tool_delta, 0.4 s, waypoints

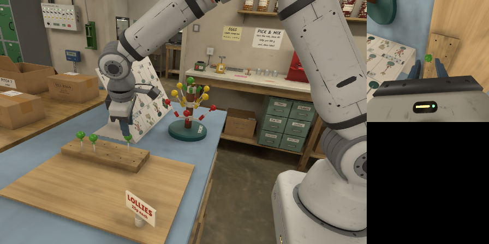R -148 294 575, 0 94 34, 0 34 -94, 37. Base. Camera 421, 3 42 91, 100 -8 0

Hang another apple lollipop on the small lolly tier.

R497502545500499500500 B500500500
